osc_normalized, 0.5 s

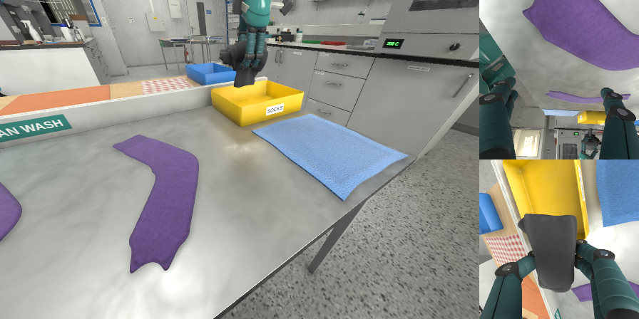R 606 -327 986, 43 -10 -90, -88 18 -45, 17, tips 0 -22 145, 12 13 146, -12 13 146. L 362 240 902, 0 -58 -81, 100 0 0, 126, tips 0 75 145, 12 -74 147, -12 -74 147. Base. Head -32 38. Camera 181 -46 1050, 67 -42 -62, -53 -85 0

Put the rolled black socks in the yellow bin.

[0.375, -0.294, -0.055, -0.025, -0.108, -0.009, 0.96, 0.000, 0.000, 0.000, 0.000, 0.000, 0.000, 0.000, 0.000, 0.000, 0.000, 0.000, 0.000, 0.000, 0.000, 0.000, -1.00, 0.000, 0.000, 0.000, 0.000, 0.000, 0.000, 0.000, 0.000, 0.000, 0.000, 0.000, 0.000, 0.000, 0.000]
